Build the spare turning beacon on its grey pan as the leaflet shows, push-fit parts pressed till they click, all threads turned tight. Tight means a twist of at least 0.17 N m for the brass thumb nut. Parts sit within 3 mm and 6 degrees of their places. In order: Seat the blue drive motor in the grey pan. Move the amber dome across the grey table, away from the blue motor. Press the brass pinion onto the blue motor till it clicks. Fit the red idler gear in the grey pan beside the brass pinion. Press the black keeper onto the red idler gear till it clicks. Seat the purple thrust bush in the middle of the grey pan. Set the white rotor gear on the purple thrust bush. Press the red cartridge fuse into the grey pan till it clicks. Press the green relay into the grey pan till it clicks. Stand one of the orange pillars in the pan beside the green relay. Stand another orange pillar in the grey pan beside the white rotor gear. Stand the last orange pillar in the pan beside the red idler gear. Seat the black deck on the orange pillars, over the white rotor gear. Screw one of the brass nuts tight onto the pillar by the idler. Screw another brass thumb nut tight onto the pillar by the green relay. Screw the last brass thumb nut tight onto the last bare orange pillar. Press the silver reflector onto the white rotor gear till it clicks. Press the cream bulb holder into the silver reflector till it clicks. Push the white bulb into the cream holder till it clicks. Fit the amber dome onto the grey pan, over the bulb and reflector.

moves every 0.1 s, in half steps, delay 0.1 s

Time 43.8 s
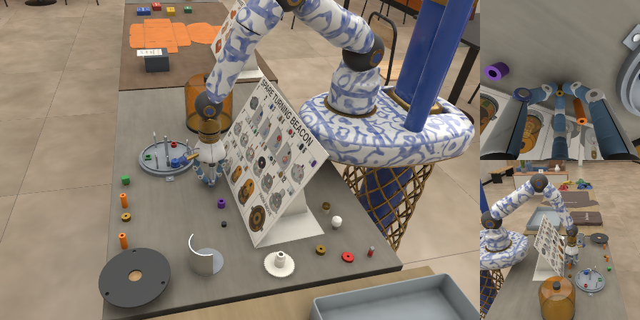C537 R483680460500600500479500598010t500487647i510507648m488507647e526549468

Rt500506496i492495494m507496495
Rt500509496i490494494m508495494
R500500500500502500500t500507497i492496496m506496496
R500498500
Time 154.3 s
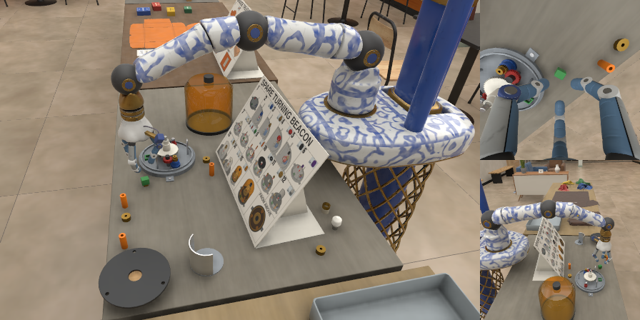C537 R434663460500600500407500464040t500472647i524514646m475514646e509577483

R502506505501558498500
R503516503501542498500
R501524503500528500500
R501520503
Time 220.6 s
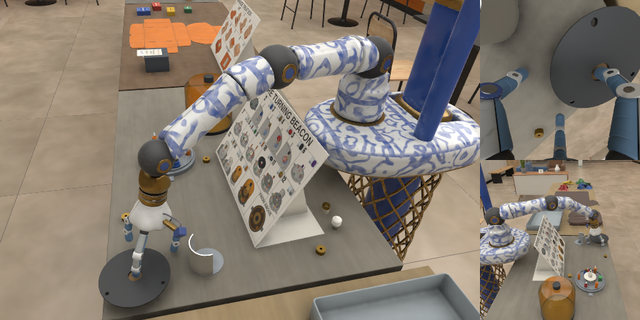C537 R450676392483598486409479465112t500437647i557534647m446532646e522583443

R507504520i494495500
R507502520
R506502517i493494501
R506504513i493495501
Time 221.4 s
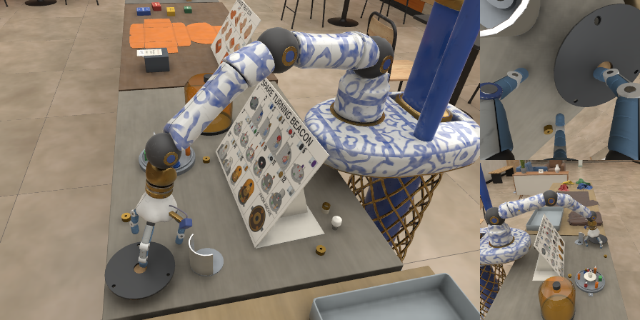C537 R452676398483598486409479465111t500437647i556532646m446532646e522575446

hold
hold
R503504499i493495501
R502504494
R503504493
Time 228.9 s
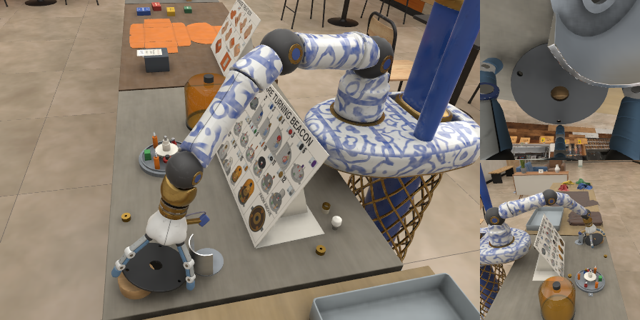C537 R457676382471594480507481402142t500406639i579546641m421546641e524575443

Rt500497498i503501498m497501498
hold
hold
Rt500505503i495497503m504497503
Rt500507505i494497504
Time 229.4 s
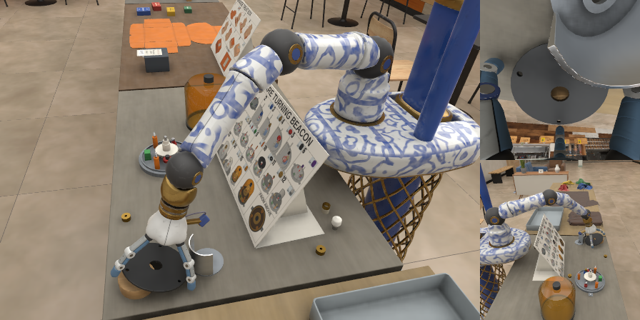C537 R457676382471594480507481402142t500406639i581547640m419547640e524575443

R500498500502500501500t500506504m505498504
Rt500504503i496498503m504498503
R500500500500498500500t500504502i496498503m505498503
Ri495498503m506497503
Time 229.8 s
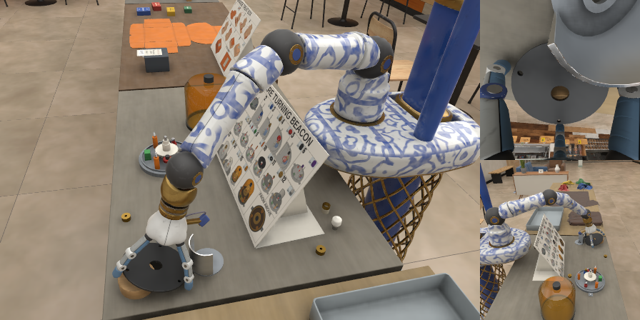C537 R456676382471594481507482402142t500413644i576544644m424544644e524575443

R500500500500498500500t500504501i495497502m505497502
Rt500503501i494497501m504497501
Rt500499499i498499501m500499500
R500500500502498501500t500505502i491495504m508496504
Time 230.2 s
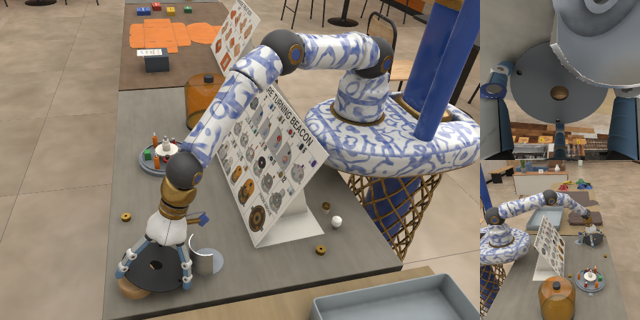C537 R456676382471594481508482402142t500416645i571541646m428541645e524575443

Rt500512504i482490506m517491506
Rt500517505i477486507m523488507
Ri478487506
R500500500500498500500
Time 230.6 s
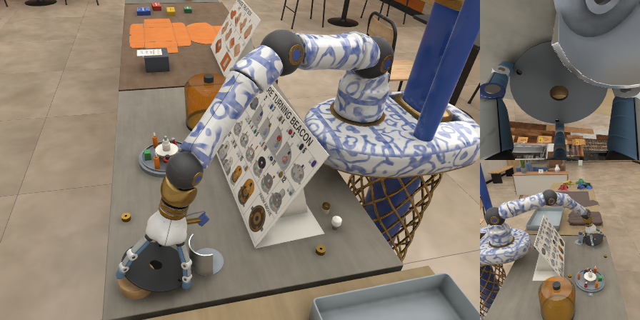C537 R457676382471594481509483402142t500417646i570540647m429540647e524576443

hold
hold
R497492501498504499500
R492480499498508499500
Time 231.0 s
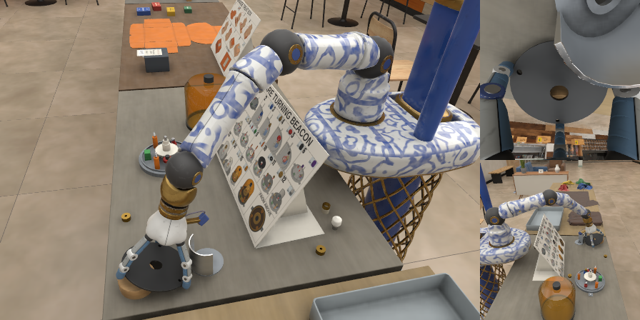C537 R456675382471594481509482402142t500417646i570540647m430540647e524575443

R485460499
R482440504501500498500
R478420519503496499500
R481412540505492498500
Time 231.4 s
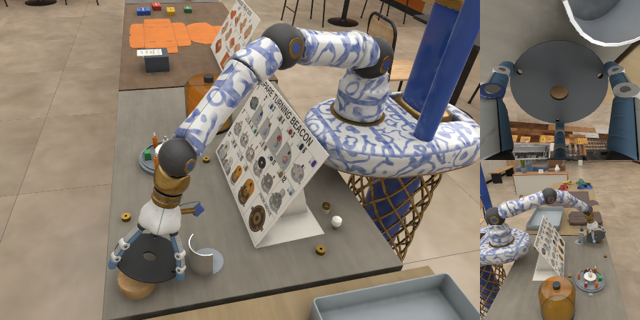C537 R453666382471594481507482402142t500417646i570540647m430540647e524573444

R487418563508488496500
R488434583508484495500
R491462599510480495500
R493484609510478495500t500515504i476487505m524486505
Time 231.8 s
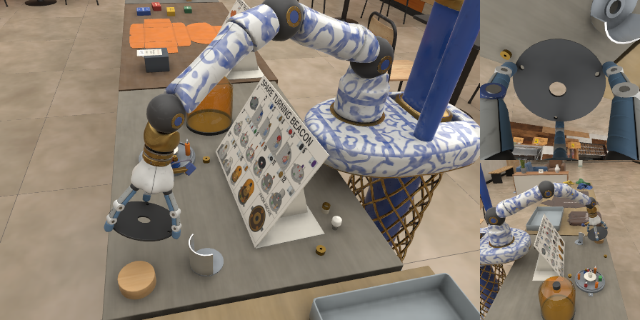C537 R450650397475596484516488402126t500427649i561534650m439535650e523560454

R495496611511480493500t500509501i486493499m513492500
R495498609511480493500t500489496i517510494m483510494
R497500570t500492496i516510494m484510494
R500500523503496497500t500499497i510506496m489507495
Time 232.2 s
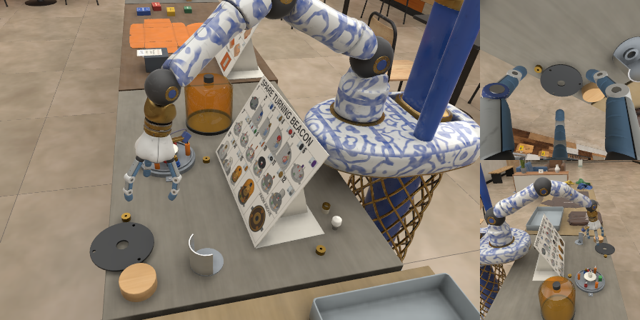C537 R449649421481597488531494405114t500429649i554531650m445532650e521553469

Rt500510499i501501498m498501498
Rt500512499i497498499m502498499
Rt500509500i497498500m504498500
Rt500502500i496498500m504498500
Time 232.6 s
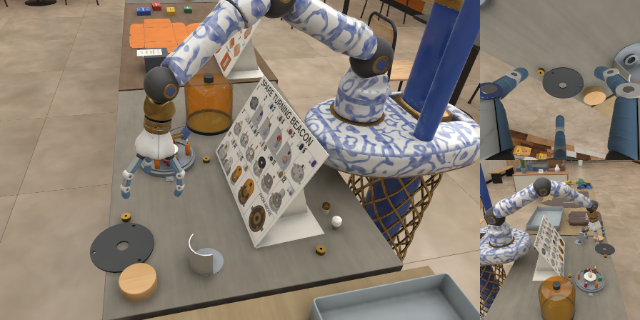C537 R450650421482598489531495405114t500438646i557533647m441534647e521553470

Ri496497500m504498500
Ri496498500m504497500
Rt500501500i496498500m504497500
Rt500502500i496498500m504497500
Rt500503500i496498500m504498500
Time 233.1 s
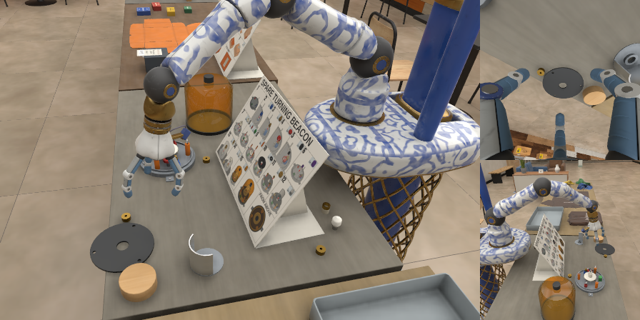C537 R450650421482598489531495405106t500439647i552530647m447531647e521553470

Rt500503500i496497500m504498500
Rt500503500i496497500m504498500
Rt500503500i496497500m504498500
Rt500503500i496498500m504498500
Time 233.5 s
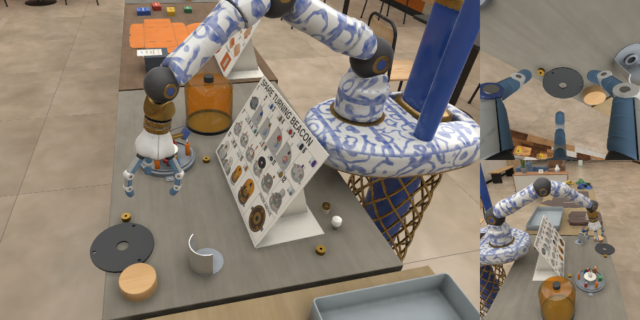C537 R450650421482598489531495405096t500443647i548527647m451528647e521553470

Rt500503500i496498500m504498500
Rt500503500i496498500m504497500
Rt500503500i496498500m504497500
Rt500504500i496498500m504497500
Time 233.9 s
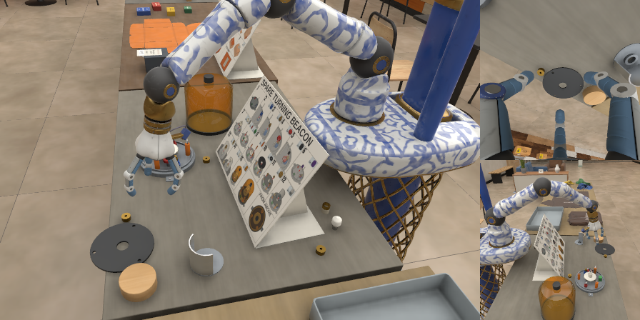C537 R450650421482598489531495405087t500446647i543525647m456526647e521553470

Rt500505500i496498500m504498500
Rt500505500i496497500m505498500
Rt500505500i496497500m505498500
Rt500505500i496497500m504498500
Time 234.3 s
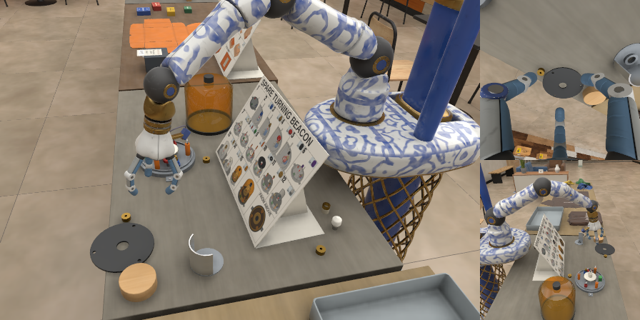C537 R450650421482598489531495405076t500452647i539522647m460523647e521553470

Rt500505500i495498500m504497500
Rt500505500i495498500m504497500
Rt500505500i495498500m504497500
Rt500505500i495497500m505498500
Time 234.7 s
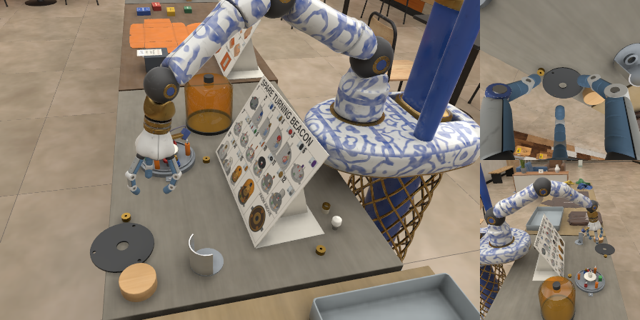C537 R450650421482598489531495405064t500458647i533519647m465520647e521553470

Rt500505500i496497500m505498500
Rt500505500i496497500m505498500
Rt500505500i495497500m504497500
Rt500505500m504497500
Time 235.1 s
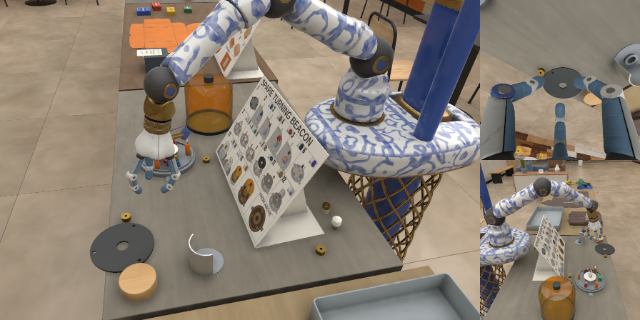C537 R450650421482598489531495405052t500464647i528516647m471517647e521553470

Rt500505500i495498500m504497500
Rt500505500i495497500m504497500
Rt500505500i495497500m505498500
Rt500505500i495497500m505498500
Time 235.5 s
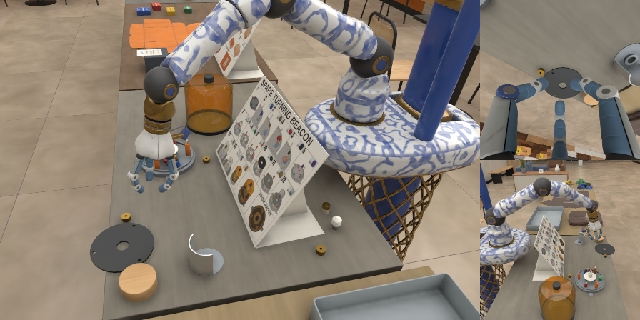C537 R450650421482598489531495405040t500471647i523513647m475514647e521553470

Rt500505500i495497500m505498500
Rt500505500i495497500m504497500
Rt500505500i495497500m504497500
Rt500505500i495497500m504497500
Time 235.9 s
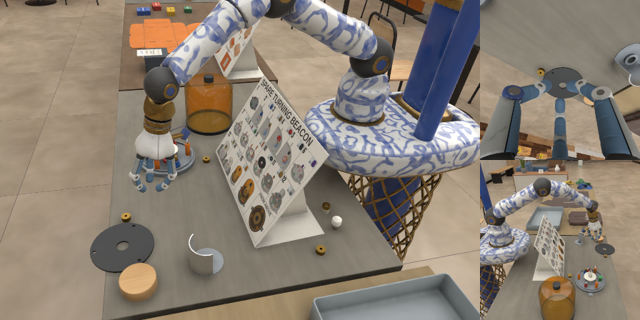C537 R450650421482598489531495405027t500477647i517510647m481511647e521553470

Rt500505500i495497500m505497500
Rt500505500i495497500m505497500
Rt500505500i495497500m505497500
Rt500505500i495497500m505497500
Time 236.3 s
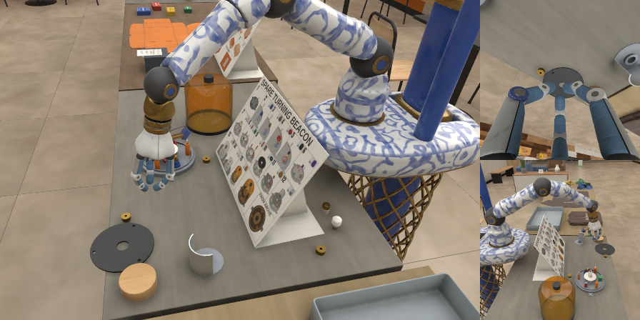C537 R450650421482598489531495405014t500483647i511506647m486508647e521553470

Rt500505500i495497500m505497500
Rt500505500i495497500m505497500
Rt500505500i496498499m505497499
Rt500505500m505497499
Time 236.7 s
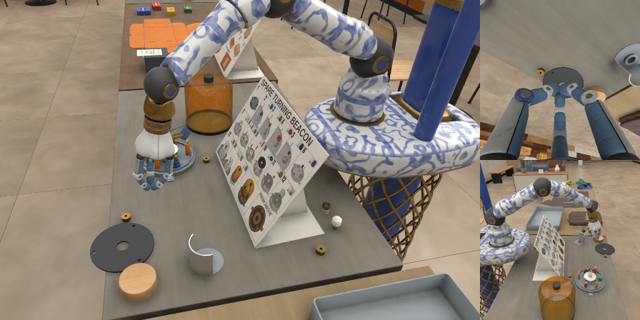C537 R450650421482598489531495405002t500490647i506503648m491505647e521553470

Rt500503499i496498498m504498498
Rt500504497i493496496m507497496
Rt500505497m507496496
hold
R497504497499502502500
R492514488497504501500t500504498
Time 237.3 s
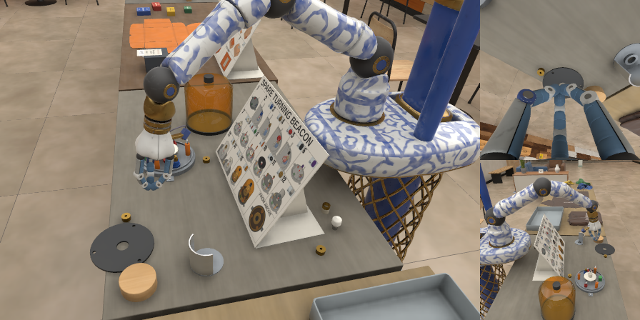C537 R450650421482598489531495405000t500492647i506503648m493503647e521553470

R479528475497508503500
R468540465494514504500
R466550455492518505500
R463554452492520505500
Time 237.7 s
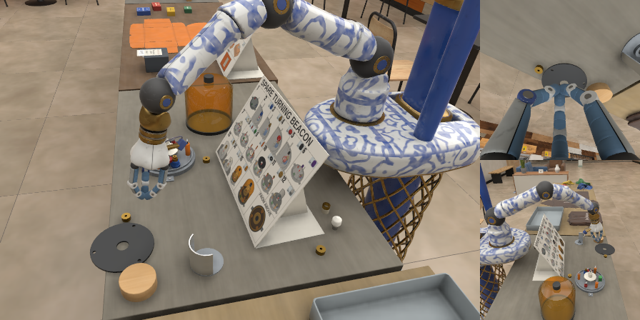C537 R445655416479597487525493403000t500492647i506503648m493503647e518560466

R461558451492520505500i494496496m506497497
R462560454492518505500
R468552465494514504500
R478542474497512503500
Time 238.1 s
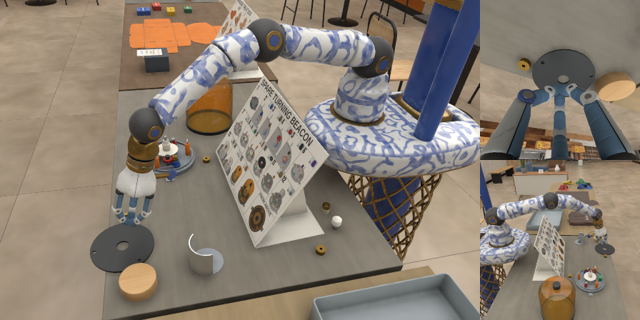C537 R437667406475596485512487401000t500492647i506503647m493503647e515577457

R485528484497508501500
R492516493
R497506497m505497497
R498502499i495496497
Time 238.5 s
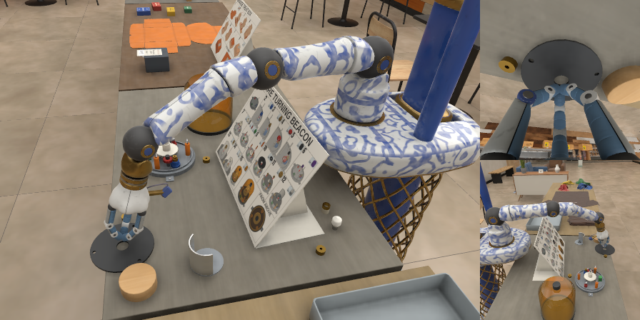C537 R433674402474595485506486401000t500492647i506503647m493503647e516590453

hold
Rt500503498i495497497
hold
R500498500
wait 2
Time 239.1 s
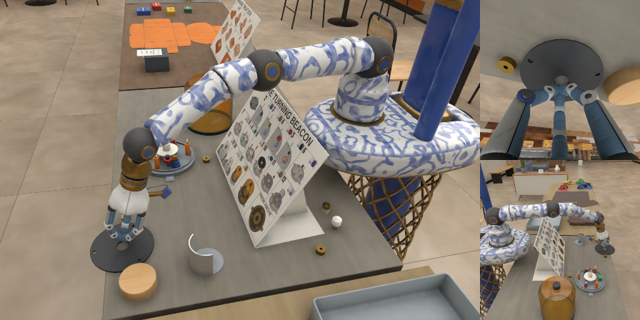C537 R433674402473595485506486401000t500491647i506503647m493503647e516590453

hold
R501504498
R499508497
R500510496
R500510496
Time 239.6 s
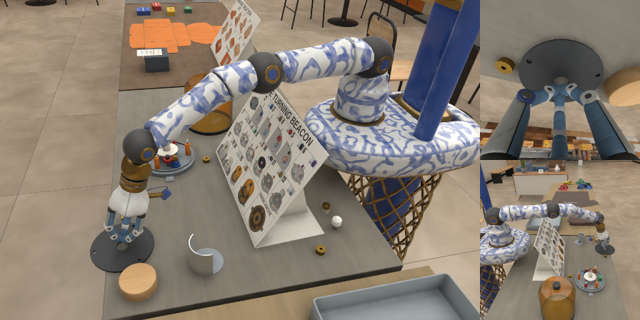C537 R433676402473595485506486401000t500491647i506503647m493503647e516592453

R499510497
R499510497
R501508498m504497497
R500504500
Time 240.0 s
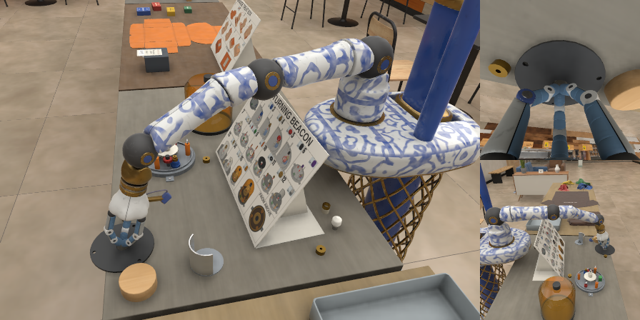C537 R433678401473595485506486401000t500491647i506503647m493503647e516595452

R500504500
R500504500
R502504501
R500504500
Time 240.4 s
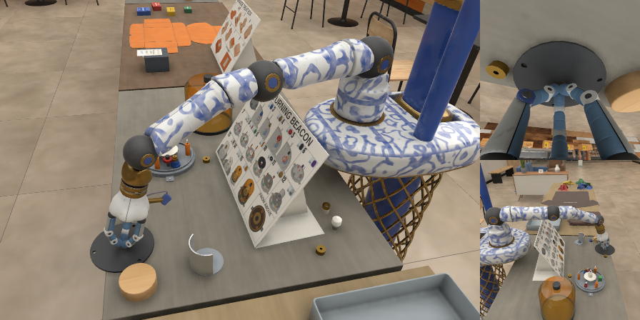C537 R433679401473595485506486401000t500491646i506503647m493503647e516596451

R500504500i496497497
R500504500
R499502502
R500504500
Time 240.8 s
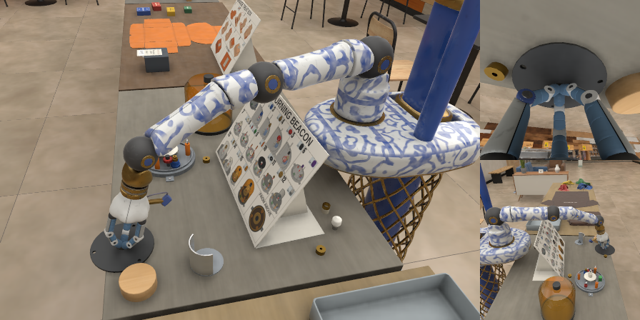C537 R433680401473595485506486401000t500492646i506503647m493503647e516597451

R500504500t500504498i494497497m506497497
R500500500t500509495i487493492m513493492
Rt500515492i481489486m520489487
Ri480488485m520489486
Rt500515492
hold
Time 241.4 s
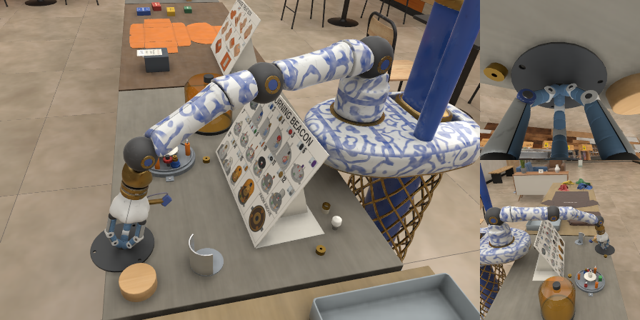C537 R433680401473595485506486401000t500493646i505503646m494502646e516597451

hold
Rt500513493i482490488m518491489
R504500501t500507497i489494494m510495495
R507500503
R513502505
R521502508t500508496m512494493
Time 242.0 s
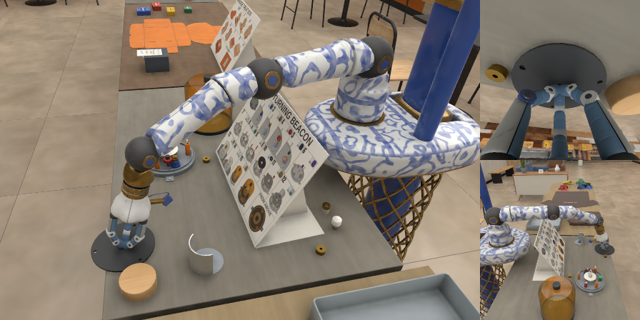C537 R434680401473595484506486401000t500493646i505503647m493503647e516595452

R526502512i488493493
R529502513t500509495i487492492m513493492
R531502514t500510495i485491491m515492491
R530502516t500512494i484490489m517491489
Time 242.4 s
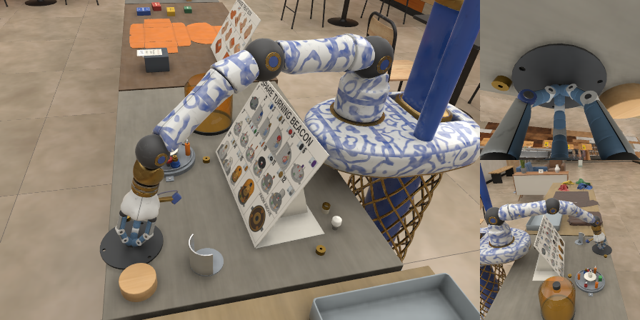C537 R440680404473595484506485401000t500493646i505503647m493503647e516582455

R530502518t500513492i482489487m519490487
R530502518t500515492i480488486m520489486
R529502519t500515491i480488485m521489485
R526502521
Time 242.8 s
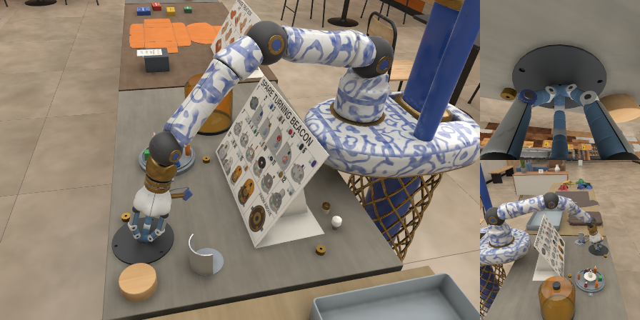C537 R446680407473595484506485401000t500494646i504503647m493503647e516575456

R524502522
R523502524
R522502526
R520502527
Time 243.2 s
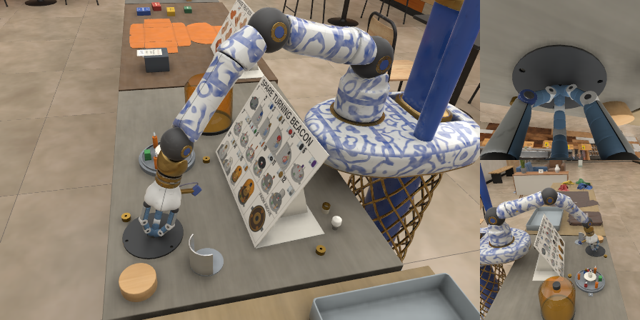C537 R451680412473595484506485401000t500494646i504504647m494503647e518569458

R517502528
R517502528
R517502528
R517502530
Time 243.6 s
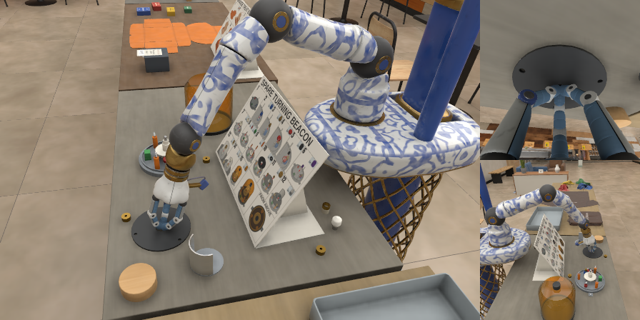C537 R455680417473595484506485401000t500494646i504504647m494503647e518564461

R517502528
R517502528
R516502525
R515502523
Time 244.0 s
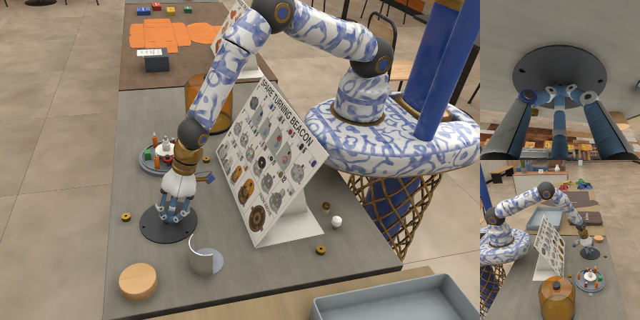C537 R459680423473595484506485401000t500494646i504504647m493503647e519560463

R511502517
R507502511
hold
R499502502
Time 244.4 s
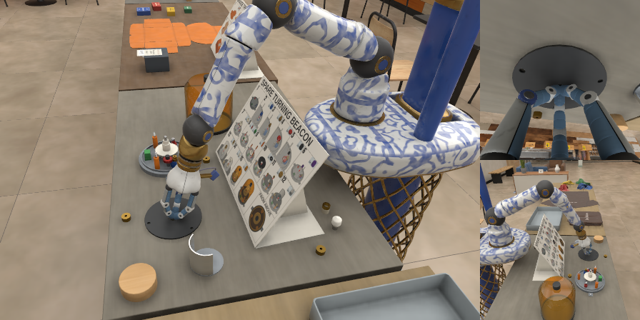C537 R461680426473595484506485401000t500494646i504504647m494503647e520557465

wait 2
R497490501
R497478501500504500500
R498474499498516495500
R499478497496532488500
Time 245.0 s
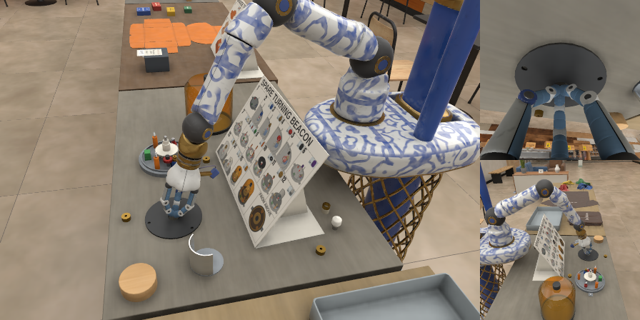C537 R461678427473595485505485401000t500494646i504503647m494503647e521556465

R497486497496544483500
R495492496496550482500
R496496499497554480500
R496498500499554480500
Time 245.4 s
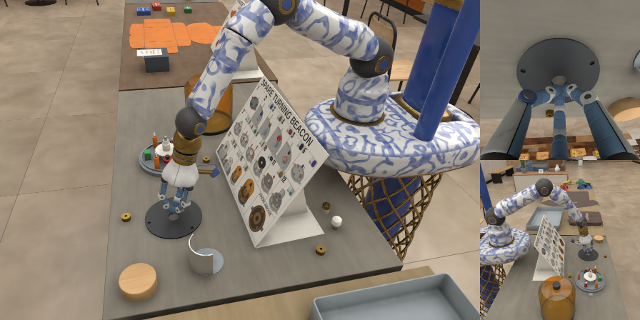C537 R461675426480597489474483405000t500494646i504503647m494503647e521555464

R496498499500554483500t500509495i487492491m514493491
R496498499500556483500t500502499i495497497m505497497
R499498497502556484500t500502499i495497497
R496496499503554486500t500502498i495497497m505497497
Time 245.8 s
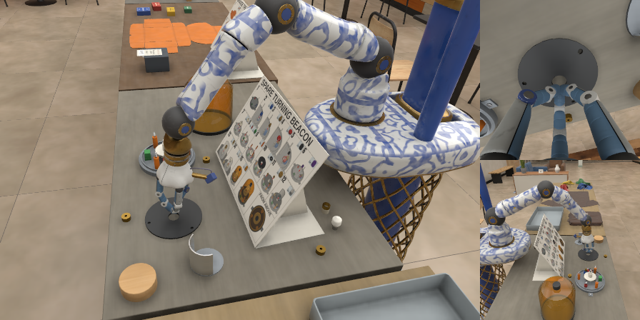C537 R460674426490599494436489424000t500493646i505503647m493503647e521559460

R496498499504550489500
R498498499504542489500
R498498499503530493500
R500498500503518497500
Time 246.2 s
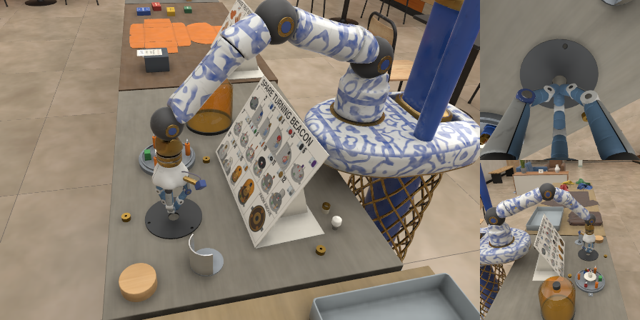C537 R460674426498600499412498453000t500491646i505503647m493503647e521564456

R500498500503508499500i495497497m505498497
R500500500
hold
hold
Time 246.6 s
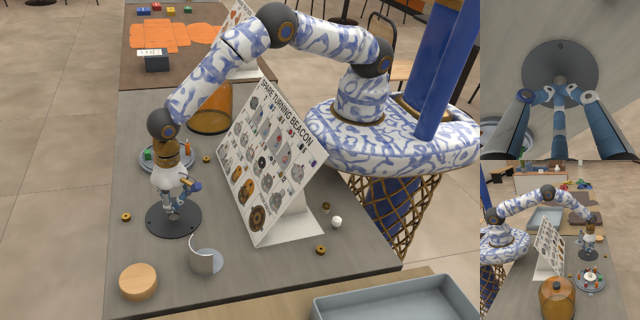C537 R460674426500600500408500461000t500491646i505503647m493503647e521565455

Rt500502499i497498498m504498498
Rt500480506i519511506m481511506
Rt500433502i561535502m441534502
Rt500412487i580546487m418548485
Rt500427476i567539477m433540477
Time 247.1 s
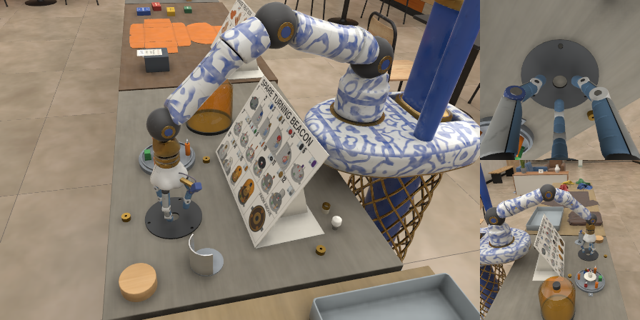C537 R460674426500600500408500461083t500447653i542524655m457523654e521565455

Rt500466482i539522477
Rt500485489i518510486m485509487
Rt500493494
hold
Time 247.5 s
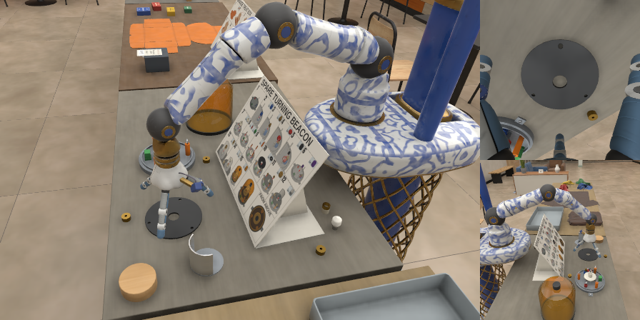C537 R460674426500600500408500461142t500393631i595554630m405554631e521565455

Ri500500499m500501498
Rt500500499
Rt500503502i497499502m503499502
R500504500t500509507i492496505m508496505
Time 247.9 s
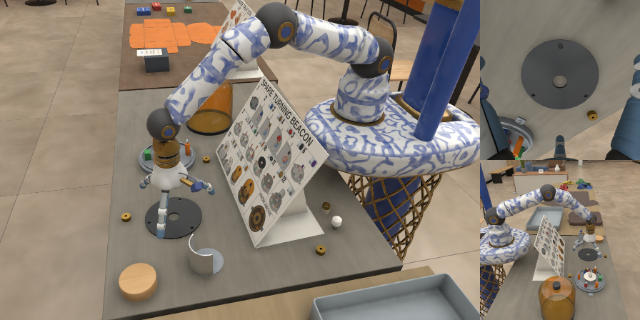C537 R460674426500600500408500461142t500391627i595554629m406554630e521565455

R502508501498502499500t500512509i489494507m511493508
R502510501t500511509i490494507m511494508
R502510501t500512509i491495507m510494508
R501508498t500501501i498499501m503498502
